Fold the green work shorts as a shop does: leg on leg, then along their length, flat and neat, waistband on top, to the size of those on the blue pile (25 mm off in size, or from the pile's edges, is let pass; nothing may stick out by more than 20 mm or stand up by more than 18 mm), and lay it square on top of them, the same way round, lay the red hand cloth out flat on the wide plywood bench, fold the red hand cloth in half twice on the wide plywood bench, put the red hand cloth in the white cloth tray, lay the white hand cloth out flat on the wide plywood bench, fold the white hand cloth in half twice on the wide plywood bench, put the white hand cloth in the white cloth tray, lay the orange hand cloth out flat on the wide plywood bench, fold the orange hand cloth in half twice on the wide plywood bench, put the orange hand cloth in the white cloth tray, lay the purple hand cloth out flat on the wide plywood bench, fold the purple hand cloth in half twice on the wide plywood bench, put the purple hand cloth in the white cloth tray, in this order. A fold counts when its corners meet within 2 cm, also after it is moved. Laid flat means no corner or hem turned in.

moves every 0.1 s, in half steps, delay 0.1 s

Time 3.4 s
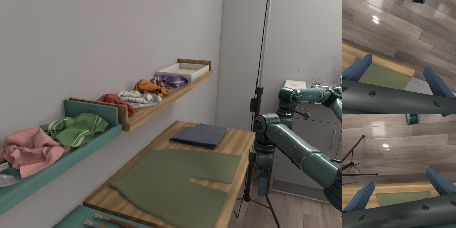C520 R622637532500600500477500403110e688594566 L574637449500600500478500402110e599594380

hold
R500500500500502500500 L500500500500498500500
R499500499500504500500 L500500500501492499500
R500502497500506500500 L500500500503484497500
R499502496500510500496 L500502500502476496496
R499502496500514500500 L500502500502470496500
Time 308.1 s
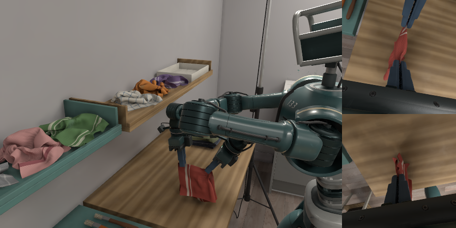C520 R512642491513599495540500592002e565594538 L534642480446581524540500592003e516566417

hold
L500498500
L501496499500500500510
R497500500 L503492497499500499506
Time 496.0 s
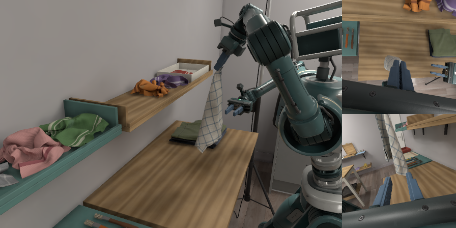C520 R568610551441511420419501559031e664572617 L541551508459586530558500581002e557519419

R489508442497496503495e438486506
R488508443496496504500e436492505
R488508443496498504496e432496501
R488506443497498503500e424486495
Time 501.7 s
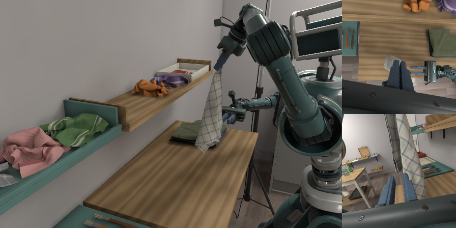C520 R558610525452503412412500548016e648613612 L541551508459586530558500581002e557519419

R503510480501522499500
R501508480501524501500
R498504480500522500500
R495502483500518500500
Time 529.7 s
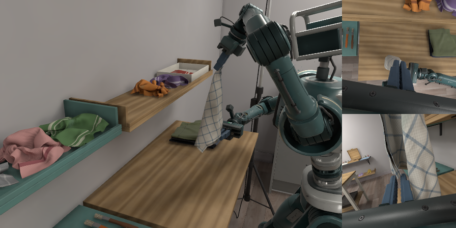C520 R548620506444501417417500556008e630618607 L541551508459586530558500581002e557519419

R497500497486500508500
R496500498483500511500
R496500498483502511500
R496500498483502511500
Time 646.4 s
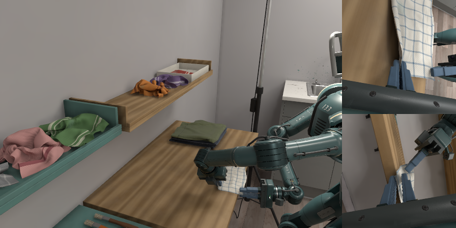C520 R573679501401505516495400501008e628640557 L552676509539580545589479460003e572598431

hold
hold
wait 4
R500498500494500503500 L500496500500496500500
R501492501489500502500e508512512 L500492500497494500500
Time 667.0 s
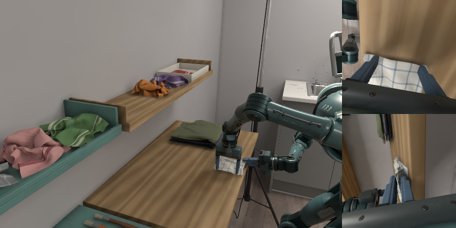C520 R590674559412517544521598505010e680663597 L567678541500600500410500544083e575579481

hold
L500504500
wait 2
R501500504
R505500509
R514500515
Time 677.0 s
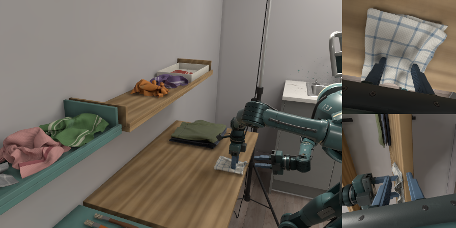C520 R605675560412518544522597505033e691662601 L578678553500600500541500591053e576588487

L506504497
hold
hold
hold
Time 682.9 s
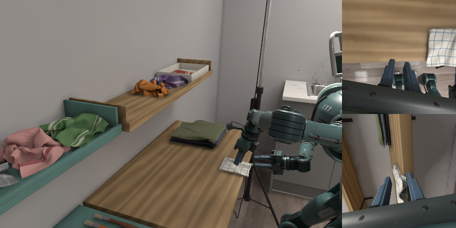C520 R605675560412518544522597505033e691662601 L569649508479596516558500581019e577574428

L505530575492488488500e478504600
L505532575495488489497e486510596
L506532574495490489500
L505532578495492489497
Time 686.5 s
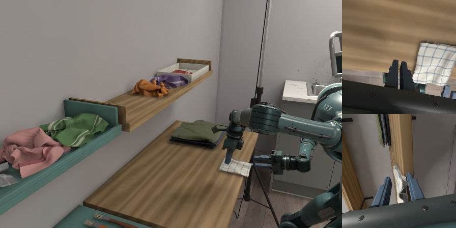C520 R605675560412518544522597505033e691662601 L562657522488599507548500588005e571578448

hold
L500500500500500500500
L501500501500500500503
L505502514
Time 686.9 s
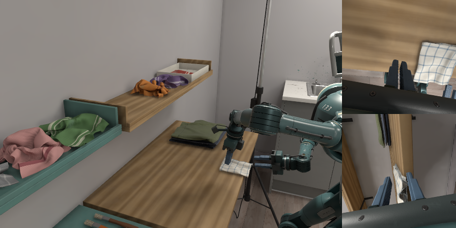C520 R605675560412518544522597505033e691662601 L562657521488599507549500587006e571578447

L510504531499498499504
L515506554497496494500
L522510573496496493505
L526514580496494493500
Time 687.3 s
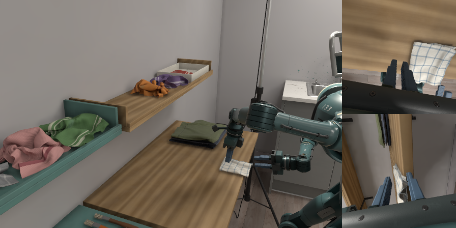C520 R605675560412518544522597505033e691662601 L565658530491599505547500588015e570579455

L526514580496494493505
L523516574497494491500
L523518569497494491503e516518576
L521518563497496494500
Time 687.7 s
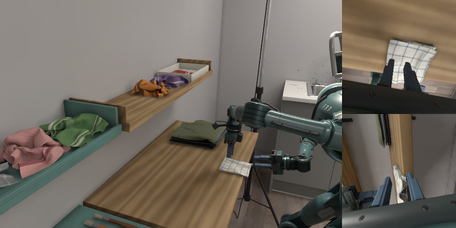C520 R605675560412518544522597505033e691662601 L570662548497600501543500590024e572583473

L519520559499496496500
L517522556
L515524551
L513526543
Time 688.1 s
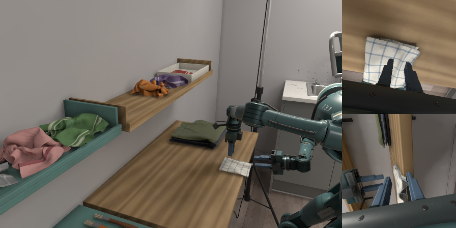C520 R605675560412518544522597505033e691662601 L574666560500600500540500591024e576588488

L510528531500500500500
L505528517
L500526506
L499522501
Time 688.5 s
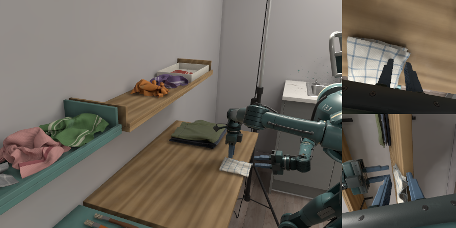C520 R605675560412518544522597505033e691662601 L576672566500600500540500591024e580593495

L500520500
L500516500
L500510500
L500506500
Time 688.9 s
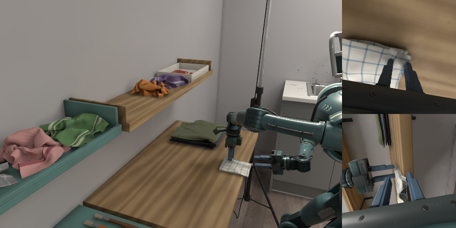C520 R605675560412518544522597505033e691662601 L576676566500600500541500591024e580596496

hold
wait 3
L500502500
L500504500
L500506500
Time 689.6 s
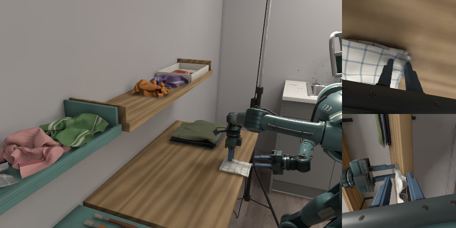C520 R605675560412518544522597505033e691662601 L576677566500600500541500591024e580597496

L500506500500500500494
L500504500
L500504500
L500506500500500500497
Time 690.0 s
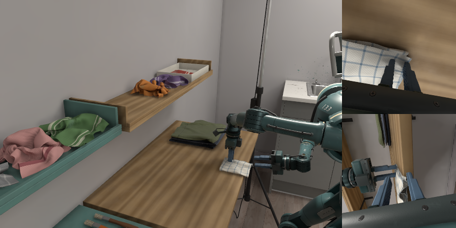C520 R605675560412518544522597505033e691662601 L576678566500600500541500591018e580597496

L500506500
L499506499
L499506499500500500496
hold
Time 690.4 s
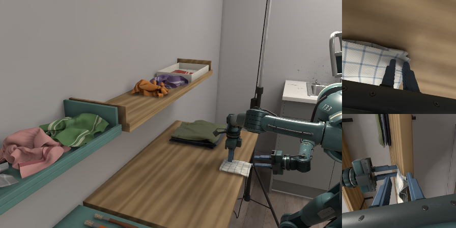C520 R605675560412518544522597505033e691662601 L576678566500600500541500591016e580598496

L499506499500500500497
hold
L500506497497500500495
L500504497497500500495
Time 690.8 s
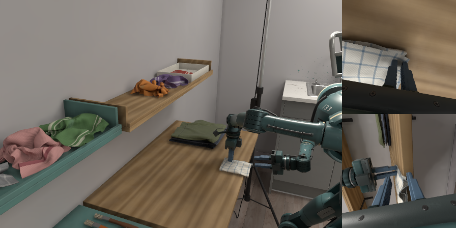C520 R605675560412518544522597505033e691662601 L576678567500600501541499591009e580598496

hold
L499506499500500500500
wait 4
L499504499
hold
hold
hold
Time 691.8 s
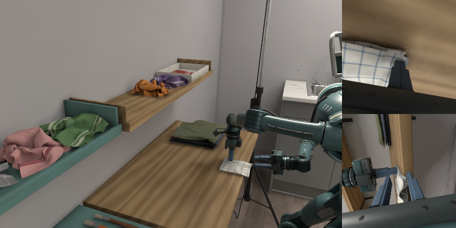C520 R605675560412518544522597505033e691662601 L576678567500600500541500591000e580598496

hold
hold
L499506499
hold
hold
L500504497
hold
L499506499
hold
hold
L499504499
hold
hold
hold
hold
L499506499
hold
hold
L499504499
hold
hold
hold
L499506499
hold
hold
L499504499
hold
hold
hold
L499506499
hold
hold
L499504499
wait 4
L499506499
hold
hold
L499504499
hold
hold
L500500500
L499498499
L499494499
L499488499
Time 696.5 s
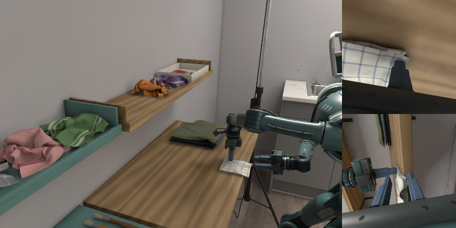C520 R605675560412518544522597505033e691662601 L576678566500600500541500591000e580597496

L497488500
L494492500
L493496501
L490498501
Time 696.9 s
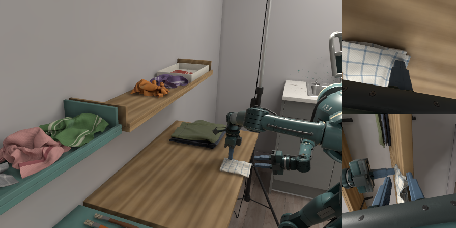C520 R605675560412518544522597505033e691662601 L575676566500600500541500591000e580596496

L492500500
L494500500
L497500500
hold
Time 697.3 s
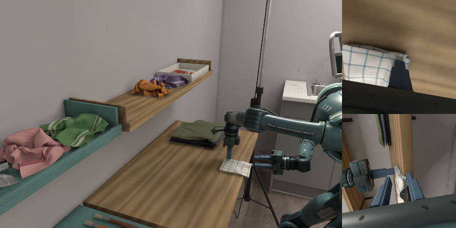C520 R605675560412518544522597505033e691662601 L573676566500600500541500591000e580596496

hold
R501502501499500501503 L499492499
R500506503498500504510 L499482496500500500507
R501512504498500507500 L500466489
R503514506495498510506 L501456483500500500508
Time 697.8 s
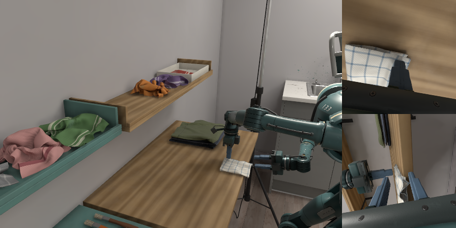C520 R605676561412517544521598504043e691662601 L573674566500600500541500591000e579595495

R503510503495498510500 L498454477
R501506501496498507500 L498460472501502501503
R497502500497500506500 L497466465503504506500
R496502498498500504500 L497470459504506507500
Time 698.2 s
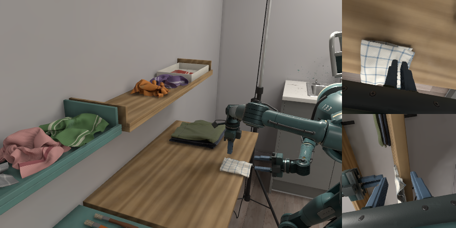C520 R606678561410513542514599501049e693662602 L573664561499600501541500591008e577588489

R496500496497500503500 L496476452504508507500
R495500494497500503500 L495478445503508506503
R492500494 L495480436503508506500
R490500493499498501500 L494482432504506507500
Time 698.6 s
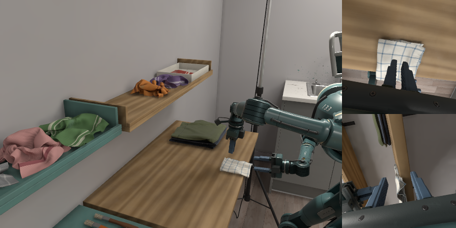C520 R605678561410511542512599499049e692662601 L572658550494600504546499589011e573582477

R490500493497498503500 L494482429504506507500
R489500491 L494482429504508507504
R489498491499500501500 L494482429503508509500e502476427
R489500491497500503500 L491482429503506509500e507476425
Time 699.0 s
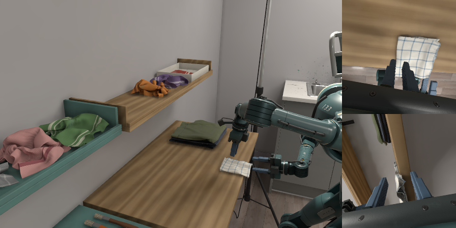C520 R602678559409510541510599498049e691663600 L571654535488599508551499586015e571577460

R492500491 L491480432503506506500
R492500491500500503500 L489480433503508506503
R492500491500500503500 L488480437504508507500
R493500490 L488476440507506510500
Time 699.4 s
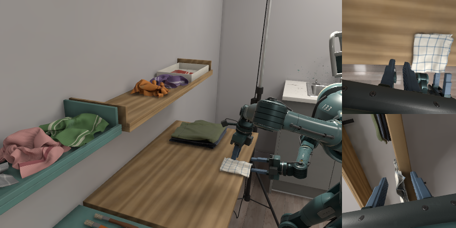C520 R600678557409509541508600497049e689664598 L569650520483598511556500583018e573573442

R493500490 L489476442507506510500
R492500491 L486476442505508509504
R490500490 L486476442507508507500
R492500488 L486476442507506507500
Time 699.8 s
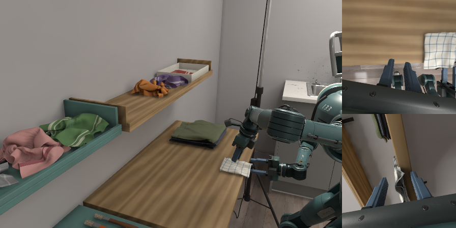C520 R598678555409508541507600496049e687665596 L566645506477596518560500580022e578574424

R492500488 L485476440507506510500e545516422
R492500488501500501500 L486476442507508510503
R491500487 L485474443505508509500
R491502487 L484474441505506509500
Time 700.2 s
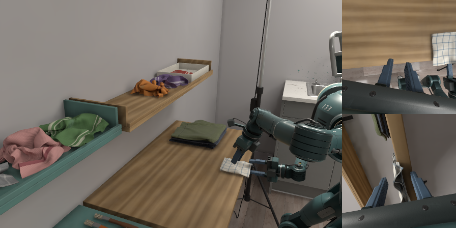C520 R596678552409508541507600497049e685666593 L563639493472593525565499576025e588579406

R492500488 L483474444508506509500
R492500488 L485476449507506507500
R495500491 L489482461503504506500
R496500496 L492490477501502504503
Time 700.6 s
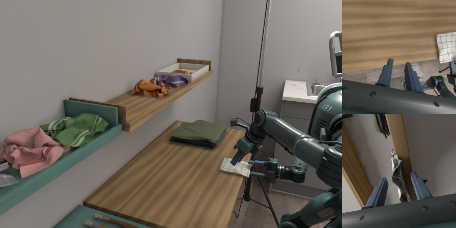C520 R594678549409507541507600497049e683667591 L560633481467589531569499573025e600588392

L496496490
hold
L499500501500500500500
hold
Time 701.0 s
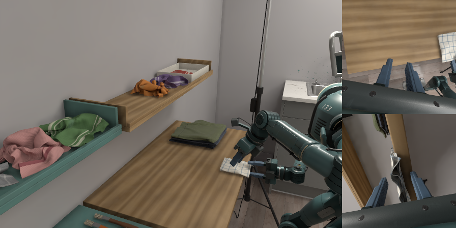C520 R594678549409507541507600497049e683668590 L559632478466588532569500572028e603591390

L500500500
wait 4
R503500500
hold
hold
hold
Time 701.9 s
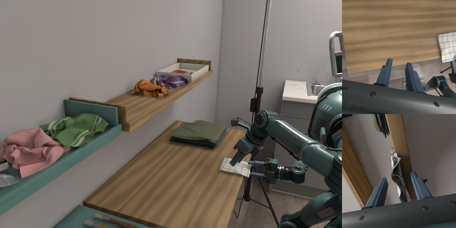C520 R594678549409507541507600497049e683668590 L559632478466588532569500572028e603591390

R496500496500500500494
R492500488500500500487
R491500487e485502492
R493502490500500500482
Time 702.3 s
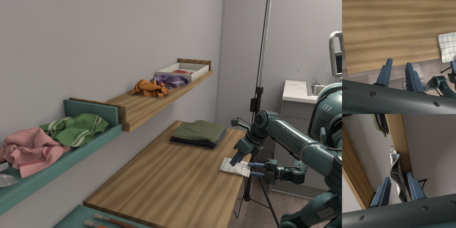C520 R593678547409507541507600497036e683668589 L559632478466588532569500572028e603591390

hold
R499502499
hold
hold
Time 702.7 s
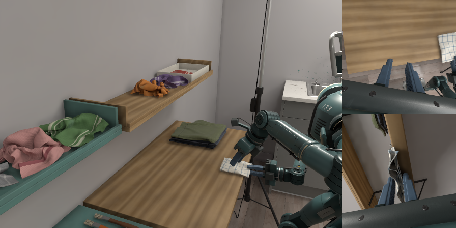C520 R593678547409507541507600497018e681668588 L559632478466588532569500572028e603591390

hold
R500500500500500500491
R500500500500500500491
R500500500500500500494
hold
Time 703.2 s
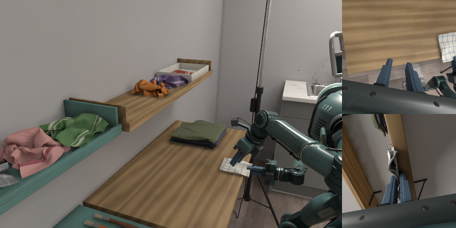C520 R592678547409507541507600497005e681668588 L559632478466588532569500572028e603591390

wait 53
R500500500500500500505
hold
hold
hold
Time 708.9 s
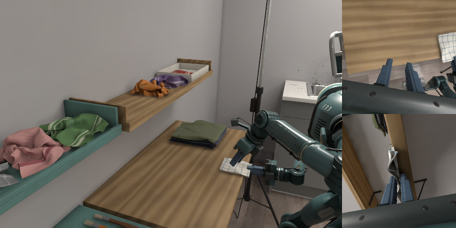C520 R592678547409507541507600497010e681668588 L559632478466588532569500572028e603591390

hold
hold
R500500500500500500495
R500500500500500500495
R500500500500500500495
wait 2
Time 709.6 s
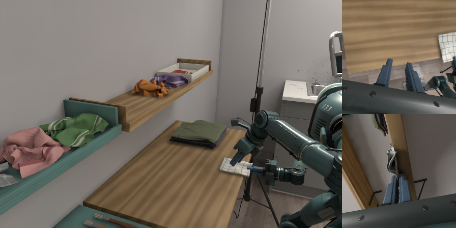C520 R592678547409507541507600497005e681668588 L559632478466588532569500572028e603591390

hold
R501502499500500500490
hold
R500500500
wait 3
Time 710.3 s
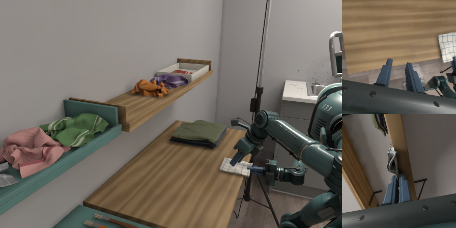C520 R593678546409507541507600497004e681668588 L559632478466588532569500572028e603591390

R500496500
R500488500
R496476501499498499500
R491468505
R488462508499498499500
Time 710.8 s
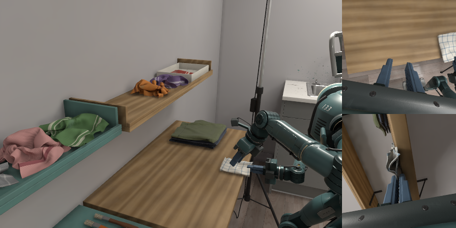C520 R592676547409508540507600497004e681668589 L559632478466588532569500572028e603591390

R486456508499498499500
R481454512499498496500
R478454515499498496500
R471450519499496496500e473484517
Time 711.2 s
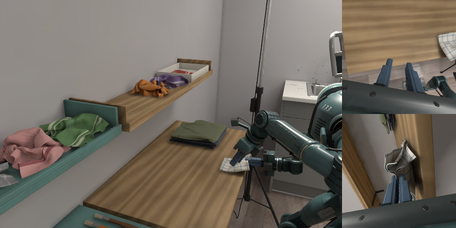C520 R589666549408511539510599496004e678666591 L559632478466588532569500572028e603591390

R462446524499496496500e465480521
R461446528499498496500e467480520
R459446530497498494500
R461446531497496494500
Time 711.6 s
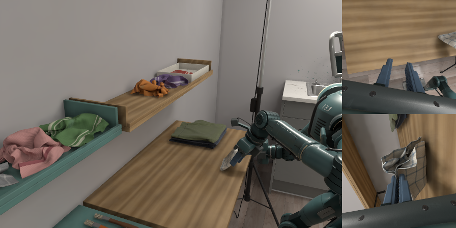C520 R581655554408514537513599495004e672663595 L559632478466588532569500572028e603591390

R463448534499496496500
R465448541499494496500
R466448548497494494500
R470448553497494494500
